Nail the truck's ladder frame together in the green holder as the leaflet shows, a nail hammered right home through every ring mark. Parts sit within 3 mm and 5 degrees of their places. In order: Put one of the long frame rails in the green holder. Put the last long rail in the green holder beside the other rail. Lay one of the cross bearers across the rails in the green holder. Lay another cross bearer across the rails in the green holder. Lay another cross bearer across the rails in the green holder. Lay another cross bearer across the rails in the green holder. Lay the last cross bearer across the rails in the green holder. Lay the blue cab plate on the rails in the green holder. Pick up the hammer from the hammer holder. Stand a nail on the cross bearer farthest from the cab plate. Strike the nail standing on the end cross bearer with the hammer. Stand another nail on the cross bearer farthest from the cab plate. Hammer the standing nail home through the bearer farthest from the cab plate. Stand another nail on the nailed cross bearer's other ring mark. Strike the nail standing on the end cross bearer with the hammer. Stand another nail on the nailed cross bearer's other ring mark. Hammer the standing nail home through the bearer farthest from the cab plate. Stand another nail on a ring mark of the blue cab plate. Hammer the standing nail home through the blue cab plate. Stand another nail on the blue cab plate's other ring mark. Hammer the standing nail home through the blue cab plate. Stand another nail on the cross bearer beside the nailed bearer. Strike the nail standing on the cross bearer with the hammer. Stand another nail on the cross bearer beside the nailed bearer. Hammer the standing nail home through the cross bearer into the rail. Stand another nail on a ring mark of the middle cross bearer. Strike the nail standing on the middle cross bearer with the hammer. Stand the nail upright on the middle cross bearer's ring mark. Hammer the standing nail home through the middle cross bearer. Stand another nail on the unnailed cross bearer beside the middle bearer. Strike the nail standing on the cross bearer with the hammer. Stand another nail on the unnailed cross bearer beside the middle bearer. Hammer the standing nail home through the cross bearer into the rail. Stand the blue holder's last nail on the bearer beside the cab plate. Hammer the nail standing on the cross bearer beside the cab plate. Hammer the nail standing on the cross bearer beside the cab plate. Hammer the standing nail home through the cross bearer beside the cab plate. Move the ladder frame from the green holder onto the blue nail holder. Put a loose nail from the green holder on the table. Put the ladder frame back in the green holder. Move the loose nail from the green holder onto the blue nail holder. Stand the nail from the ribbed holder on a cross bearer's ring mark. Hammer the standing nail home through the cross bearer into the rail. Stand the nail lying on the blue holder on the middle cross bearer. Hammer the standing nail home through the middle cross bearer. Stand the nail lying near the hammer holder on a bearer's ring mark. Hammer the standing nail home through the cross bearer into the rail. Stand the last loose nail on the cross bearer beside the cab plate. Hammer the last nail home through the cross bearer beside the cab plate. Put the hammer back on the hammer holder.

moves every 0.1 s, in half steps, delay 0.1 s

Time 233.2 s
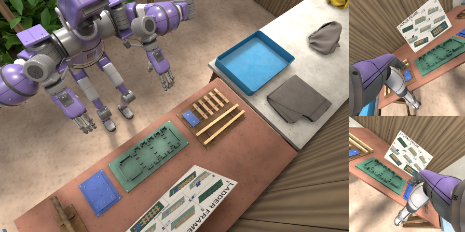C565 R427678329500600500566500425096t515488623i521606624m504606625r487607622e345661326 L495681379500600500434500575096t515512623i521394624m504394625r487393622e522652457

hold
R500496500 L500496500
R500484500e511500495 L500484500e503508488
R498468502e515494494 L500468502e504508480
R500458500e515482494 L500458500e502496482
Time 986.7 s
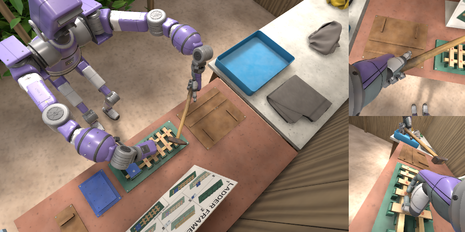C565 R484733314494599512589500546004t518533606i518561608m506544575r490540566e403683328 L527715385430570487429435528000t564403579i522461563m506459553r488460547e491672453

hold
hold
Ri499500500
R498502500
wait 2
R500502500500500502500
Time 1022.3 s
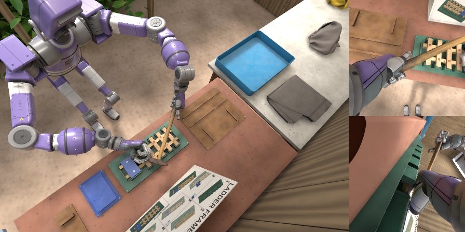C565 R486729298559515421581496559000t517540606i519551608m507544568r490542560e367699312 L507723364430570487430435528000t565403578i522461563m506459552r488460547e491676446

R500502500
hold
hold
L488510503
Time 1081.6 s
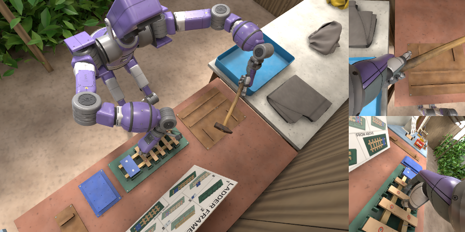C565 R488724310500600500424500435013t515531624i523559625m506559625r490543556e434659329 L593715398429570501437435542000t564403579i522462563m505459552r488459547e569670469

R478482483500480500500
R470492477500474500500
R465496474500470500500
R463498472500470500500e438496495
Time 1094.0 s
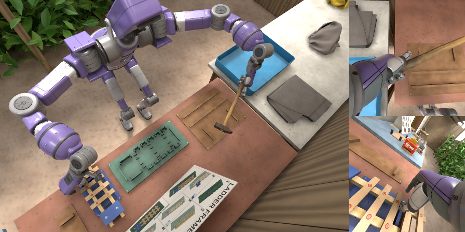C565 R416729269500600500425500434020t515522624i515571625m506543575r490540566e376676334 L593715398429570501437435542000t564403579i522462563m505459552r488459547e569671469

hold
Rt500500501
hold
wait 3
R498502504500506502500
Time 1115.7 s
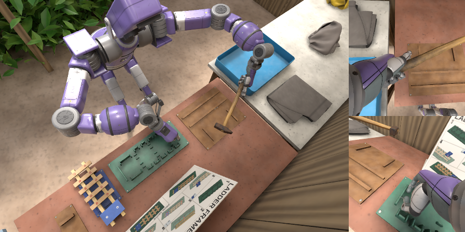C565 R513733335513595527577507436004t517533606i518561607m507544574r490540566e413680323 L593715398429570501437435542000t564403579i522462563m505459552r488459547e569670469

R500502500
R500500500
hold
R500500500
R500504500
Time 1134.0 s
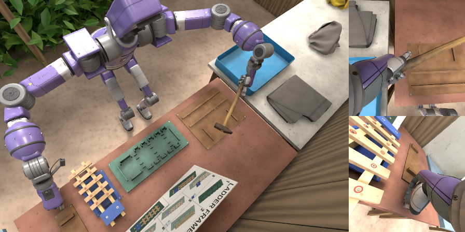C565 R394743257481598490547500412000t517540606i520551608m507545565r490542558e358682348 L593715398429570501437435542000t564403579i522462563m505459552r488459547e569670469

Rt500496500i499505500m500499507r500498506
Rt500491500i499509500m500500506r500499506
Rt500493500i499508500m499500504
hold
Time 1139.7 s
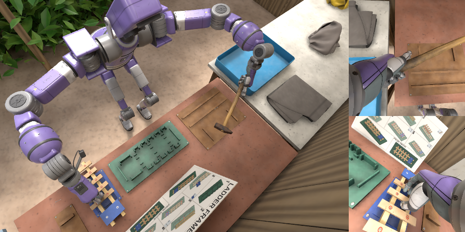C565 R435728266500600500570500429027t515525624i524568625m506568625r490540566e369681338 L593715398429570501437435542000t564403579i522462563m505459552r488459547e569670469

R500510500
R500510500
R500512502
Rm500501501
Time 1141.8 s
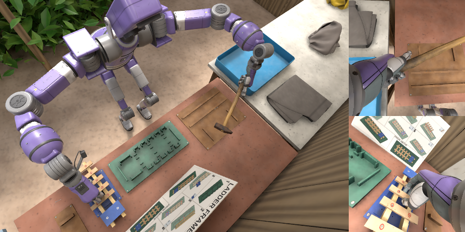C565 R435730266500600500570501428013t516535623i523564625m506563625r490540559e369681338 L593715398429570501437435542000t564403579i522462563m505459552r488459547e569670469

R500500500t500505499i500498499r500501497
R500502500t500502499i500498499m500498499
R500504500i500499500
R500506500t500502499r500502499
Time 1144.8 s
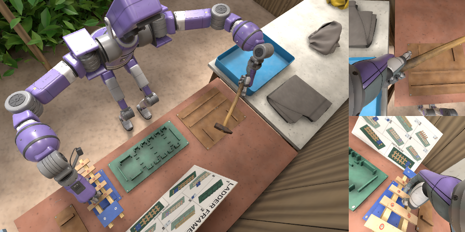C565 R435720266500600500570501428012t515535623i524563625m506563624r490543556e369680338 L593715398429570501437435542000t564403579i522462563m505459552r488459547e569670469

R509498509500508500500
R518500516500516500500
R528500523500522502500
R533500530500528502500
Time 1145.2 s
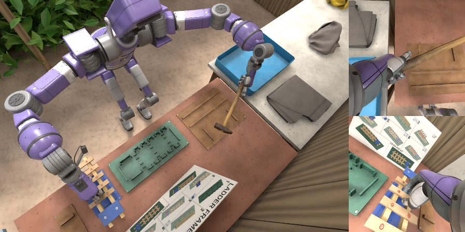C565 R438720269499600501562501422012t515535623i524563625m506563624r490543556e369680338 L593715398429570501437435542000t564403579i522462563m505459552r488459547e569670469

R537500530500530500500
R537500530500530502500
R537500530500532502500
R539498530500532502500
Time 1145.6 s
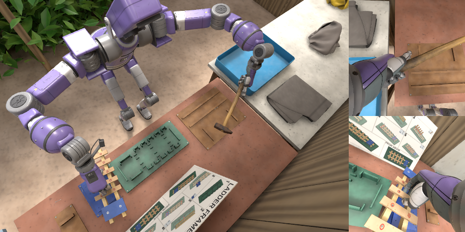C565 R446720275498600500542501409012t515535623i524563625m506563624r490543556e372680336 L593715398429570501437435542000t564403579i522462563m505459552r488459547e569670469

R537500530500532500500e526492483
R537500530500530500500
R535498528500530502500
R537498530500532502500
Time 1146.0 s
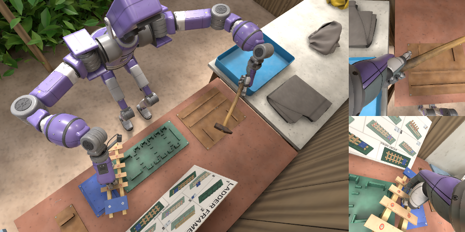C565 R454720282497600501520501402012t515535623i524563625m506563624r490543556e379679332 L593715398429570501437435542000t564403579i522462563m505459552r488459547e569670469

R537500530500530502500
R537500530500530502500
R537500530500532502500
R537500530500530502500
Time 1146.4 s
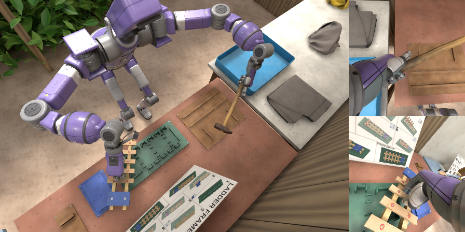C565 R462720288496600501497501400012t515535623i524563625m506563624r490543556e390678327 L593715398429570501437435542000t564403579i522462563m505459552r488459547e569670469

R537500530500530502500t501520492i498489496m500490496
R537500530500532502500e562492485
R537500530500532502500e566490487
R537500530500530502500e561486491
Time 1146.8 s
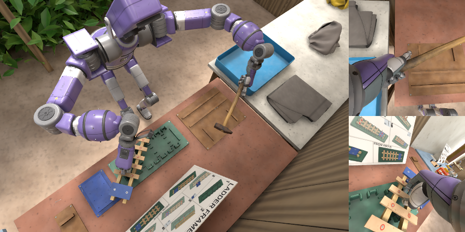C565 R470721295496600502473500404012t515535623i523563625m506563625r490543556e403677324 L593715398429570501437435542000t564403579i522462563m505459552r488459547e569670469

R535500530502530502500e561478495
R537498530500530502500e565476497
R537498528500530502500e566480499
R537500530500530502500e566478503
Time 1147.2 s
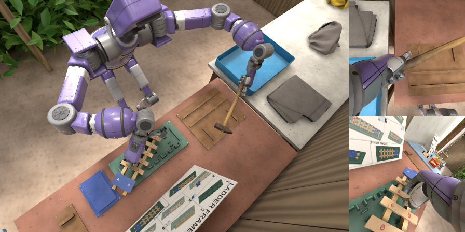C565 R478721302495600503452500412012t515535623i523563625m506563625r490543556e417673324 L593715398429570501437435542000t564403579i522462563m505459552r488459547e569670469

R535498530500530502500e564476507
R535498530500530502500e561470511
R531502528500528502500e557474512 Le500500504
R532498524500526500500e551474516
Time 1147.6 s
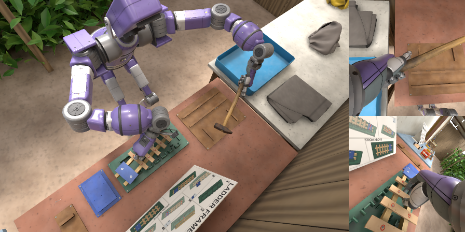C565 R485721308494600503434499425012t515535623i523563625m506563625r490543556e430667326 L593715398429570501437435542000t564403579i522462563m505459552r488459547e569669469

R524500521500522500500e541484513
R519498514500516500500e533490510
R511498509e519494506
R504498504500502500500e506496503
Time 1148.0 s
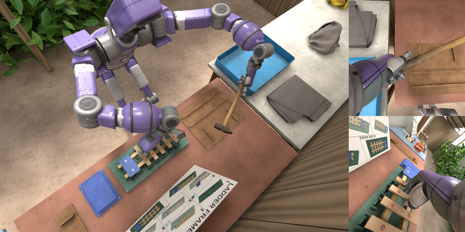C565 R489721311494600504425499434012t515535623i523563625m506563625r490543556e437664328 L593715398429570501437435542000t564403579i522462563m505459552r488459547e569669469

hold
hold
hold
hold
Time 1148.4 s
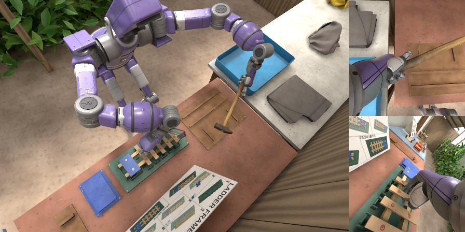C565 R489721311494600504425498434012t515535623i523563625m506563625r490543556e437664328 L593715398429570501437435542000t564403579i522462563m505459552r488459547e569670469

hold
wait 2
R500508498500502500500
R500518498502504500500e504498502
R500522498e508496503
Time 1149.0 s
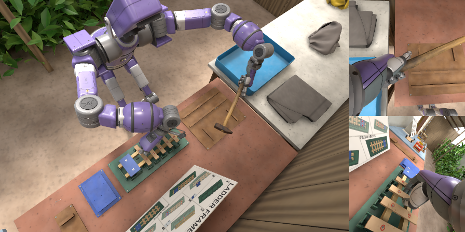C565 R489722311494600504424499435012t515535623i523563625m506563625r490543556e438665328 L593715398429570501437435542000t564403579i522462563m505459552r488459547e569670469

R500518498500502500500e504496502
R498510500500502500500
R498502500
R500498500
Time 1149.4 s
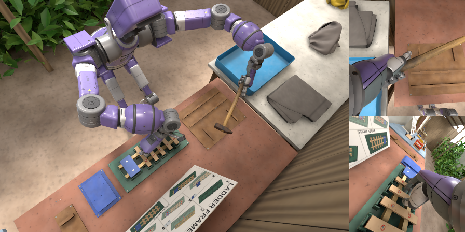C565 R489726311494600505423499436012t515535623i523563625m506563625r490543556e438664328 L593715398429570501437435542000t564403579i522462563m505459552r488459547e569670469

hold
hold
hold
hold
R500502500
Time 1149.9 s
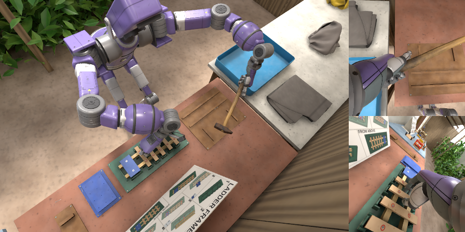C565 R489726311494600505423499436012t515535623i523563625m506563625r490543556e438664328 L593715398429570501437435542000t564403579i522462563m505459552r488459547e569670469

R500506500e502494502
R500506500e508486505
R498506502e504486504
R500506500e504494502
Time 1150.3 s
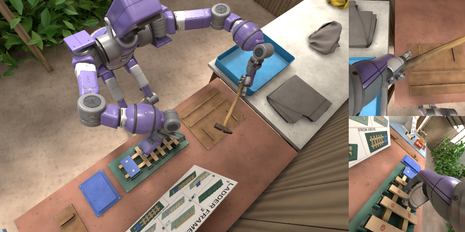C565 R489727311494600505423499436012t515535623i523563625m506563625r490543556e439662329 L593715398429570501437435542000t564403579i522462563m505459552r488459547e569670469

R500506500e504494502
R500504500i499490497e506488505
R498506502e506488505
R500506500
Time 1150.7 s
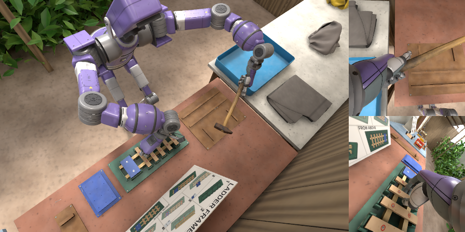C565 R489729311494600505423499436012t515535623i523563625m506563625r490543556e440661330 L593715398429570501437435542000t564403579i522462563m505459552r488459547e569670469

R500502500
R498504500
R498504500
hold
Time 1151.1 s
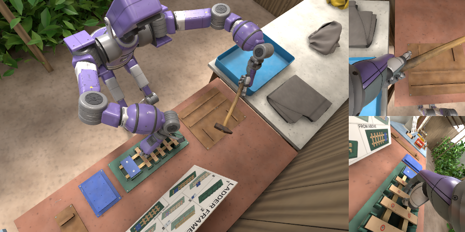C565 R489730311494600505423499436012t515535623i523563625m506563625r490543556e440661330 L593715398429570501437435542000t564403579i522462563m505459552r488459547e569670469

R500502500
R500502500
R500502500
hold
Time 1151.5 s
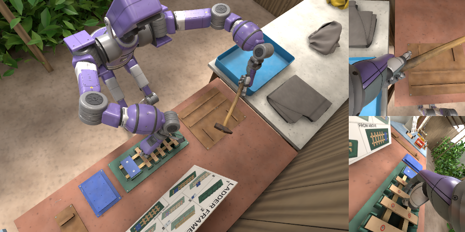C565 R489730311494600505423499436012t514535623i523563625m506563625r490543556e440661330 L593715398429570501437435542000t564403579i522462563m505459552r488459547e569670469

hold
Rt502518493i499492497m500491496
Rt501508498i500497499m500496499
Rt500499500i500501500m500501500
R500498500
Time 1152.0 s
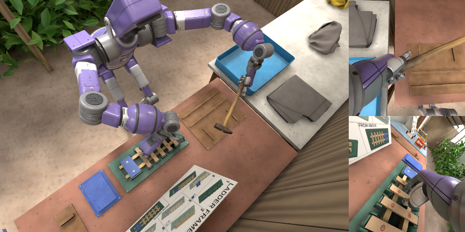C565 R489730311494600505423499436014t515534623i523564625m506564625r490543556e440661330 L593715398429570501437435542000t564403579i522462563m505459552r488459547e569670469

R500496500t500499500i500501500m500501500
R500494500t500501500
R500488500t500499500i500501500m500501500
R500482500
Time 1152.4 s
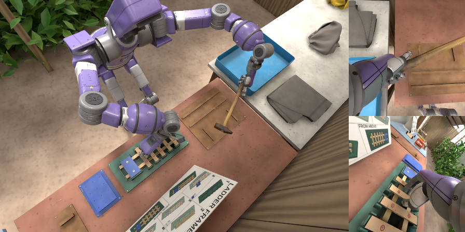C565 R489729311494600505423499436016t514533623i523565625m506565625r490543556e440661330 L593715398429570501437435542000t564403579i522462563m505459552r488459547e569670469

R500472502t500497500r500499502
R500468502t500496500r500499505
R500468500t501496501r500497506
R498472500r500498506
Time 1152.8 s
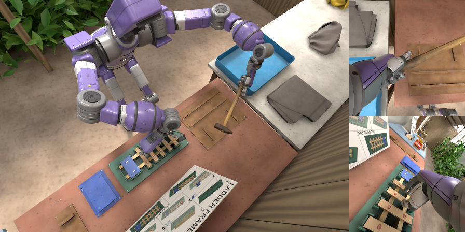C565 R489723311494600505423499436021t514529624i523565625m506566625r490542560e439658330 L593715398429570501437435542000t564403579i522462563m505459552r488459547e569670469

R500484500r500499505
R500494500t500499500i500501500
R500500500r500500502
Rm500501500
Rr500500501
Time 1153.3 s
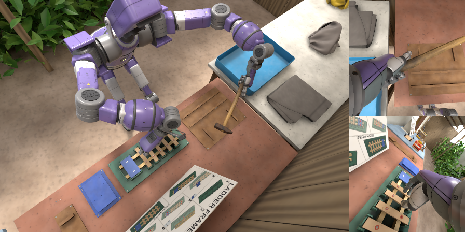C565 R489721311494600505423499436024t515527624i523566625m506566625r490540566e439657331 L593715398429570501437435542000t564403579i522462563m505459552r488459547e569670469

hold
Rt500499500i500502501m500499500
Rt500491502i500512503m499493496
Rt500477502i497525502m499481478
Rt500469500i494530499m499480462
Rt500470497i495527496m499488460
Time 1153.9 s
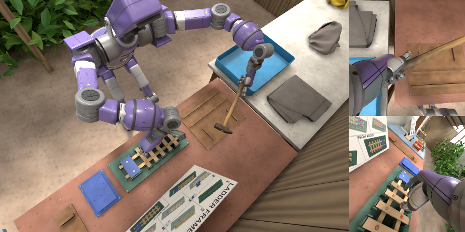C565 R489721311494600505423499436040t515513626i522585628m506552611r490540566e439657331 L593715398429570501437435542000t564403579i522462563m505459552r488459547e569670469

Rm500496475
Rt500490498i498507498m501498488
Ri497501499m501499494
hold
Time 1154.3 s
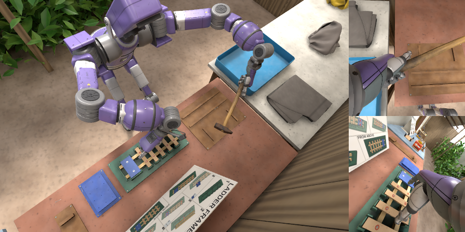C565 R489721311494600505423499436071t515488623i517606624m505544577r490540566e439657331 L593715398429570501437435542000t564403579i522462563m505459552r488459547e569670469

R504504496t500510501i498495501
R513510489498502500500t500513501i499490501
R518516484498504498500t500514500i500485501
R520516482498504498500t500511495i500486495
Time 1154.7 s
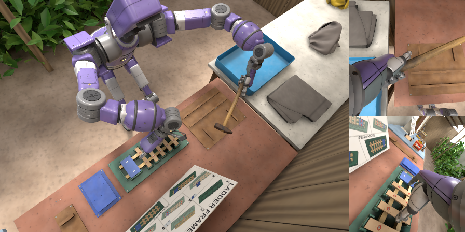C565 R491722309494600505423499437057t515498624i515597625m506544574r490540566e441659331 L593715398429570501437435542000t564403579i522462563m505459552r488459547e569670469

R520516482498504498500t500512488i500487487
R520518482496504498500t501512484i501488484e523510507
R522518482t501509487i501490488e525508509
R522516482498504498500t501511493i501490495
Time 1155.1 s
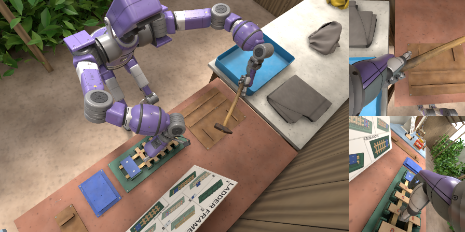C565 R496726305496600503421499439032t516514611i516578611m506544574r490540566e447662332 L593715398429570501437435542000t564403579i522462563m505459552r488459547e569670469

R520516484498504496500t501510497i501491498
R520518482496504496500t501511499i501489500
R520516482t501508500i501490500
R520516484496502498500i501495500
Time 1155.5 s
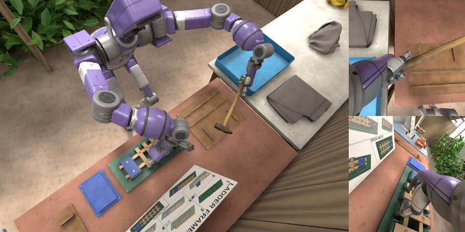C565 R500730301498600502419500441014t517526606i517566608m506544574r490540566e451665334 L593715398429570501437435542000t564403579i522462563m505459552r488459547e569670469

R515512490498502498500t501504500i501496500
R507506495t500499500i501497499
Rt500502497i501490496m500500498r500500498
R500500500498500500500t500501500i500499500m500499500r500499500
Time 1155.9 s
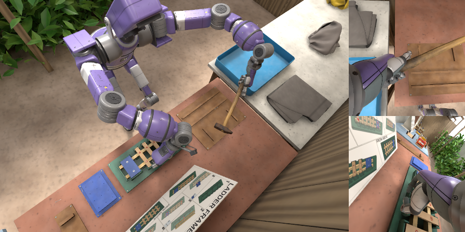C565 R503732299499600502418500442007t518530607i519561608m506544574r490540566e454667335 L593715398429570501437435542000t564403579i522462563m505459552r488459547e569670469

R500500500t500503500i500500501m500500501r500500501
Rt501507498i501497498m500500499r500500499
Rt500502500i499502500m500500501r500501500
Rt500500501i499503501
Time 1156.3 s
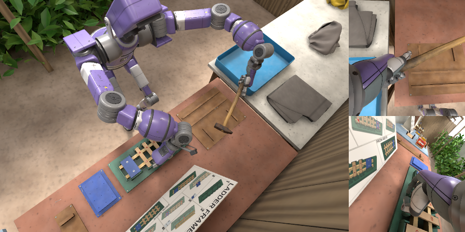C565 R503732299499600501418500442000t518535605i519556606m506543573r490540565e454667335 L593715398429570501437435542000t564403579i522462563m505459552r488459547e569670469

Rm500500501r500500501
hold
hold
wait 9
R500494498506498503500
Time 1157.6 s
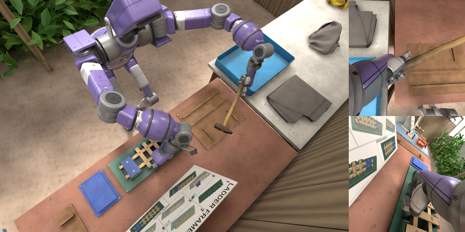C565 R503732299499600501418500442003t518534607i518561608m506543574r490540566e454667335 L593715398429570501437435542000t564403579i522462563m505459552r488459547e569670469

R500490498511496507500
R500486498513496509500
R500484498515496510500
R500486498513496509500
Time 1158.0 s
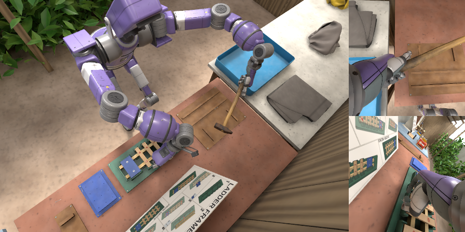C565 R503729299494599509420500440003t518534607i518561608m506543574r490540566e457668337 L593715398429570501437435542000t564403579i522462563m505459552r488459547e569670469

R500490500509496507500
hold
hold
hold
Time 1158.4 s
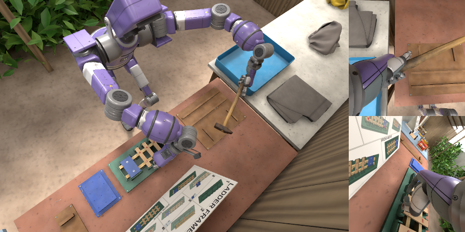C565 R503728299490598514421500438003t518534607i518561608m506543574r490540566e459669338 L593715398429570501437435542000t564403579i522462563m505459552r488459547e569670469

Rt503501501i500503502m500500501
Rt524513502i498520509m499501515r500499507
Rt541529495i501554507m497530546r498508534
Rt543545482i505567495m496583543r495550553
Rt523552470i507555484m499601514r492594531
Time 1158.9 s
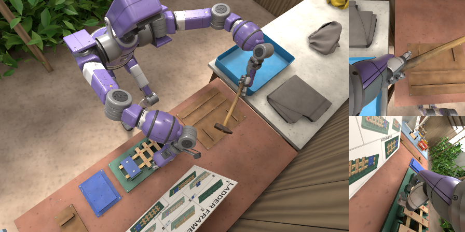C565 R503728299490598514421500439010t550551608i517598619m505555609r490541588e459669338 L593715398429570501437435542000t564403579i522462563m505459552r488459547e569670469

Rt497546469i508527485m501576486r493594496
Rt486529480i505510492m502532482r498558477
Rt492510492i502499501m501507494
Rt497494505i494478517m499480512r501496504
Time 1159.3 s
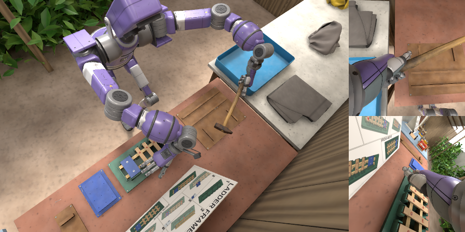C565 R503728299490598514421500439025t558603574i526638602m504648608r482642600e459669338 L593715398429570501437435542000t564403579i522462563m505459552r488459547e569670469

Rt495477512i491445526m499432516r502454522
Rt485464513i492423519m501404483r506410504
Rt472455503i498433506m503422457r507411465
Rt473463495i501459496m503464456r505446446
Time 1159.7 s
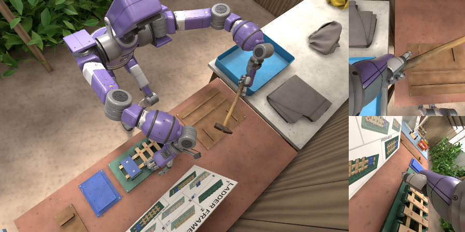C565 R503728299490598514421500439000t547577587i516574629m504562611r487573616e459669338 L593715398429570501437435542000t564403579i522462563m505459552r488459547e569670469

Rt482477496i501486497m501492479
Rt490489496i500495498m500498493
Rt497497499i500497499m500500495
R502506500t497497498
